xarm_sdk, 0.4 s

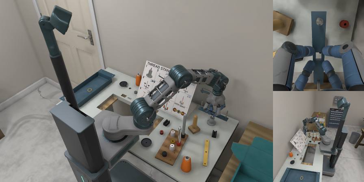R 591 -352 110, 1 0 -100, 74 -67 0, 30, tips 0 -24 156, 25 0 156, 0 25 156, -24 0 156. Base. Camera -483 -707 1206, 56 52 -65, 64 -76 -7
arm.set_servo_cartesian([590.6, -352.4, 109.9, 179.8, -0.3, 47.8])
arm.set_gripper_position(160)
arm.move_thumb(0.0, -24.3, 156.0)
arm.move_index(25.1, 0.0, 156.3)
arm.move_middle(0.0, 24.9, 156.3)
arm.move_ring(-24.5, 0.0, 156.0)
base.move(0.0, 0.0, 0.0)

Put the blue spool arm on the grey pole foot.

arm.set_servo_cartesian([591.8, -350.5, 108.2, 179.6, -0.3, 47.8])
arm.set_gripper_position(83)
arm.move_thumb(0.0, 3.7, 139.1)
arm.move_index(-15.9, 0.0, 127.3)
arm.move_middle(0.0, -16.0, 127.3)
arm.move_ring(16.5, 0.0, 127.0)
base.move(0.1, 0.0, 0.0)
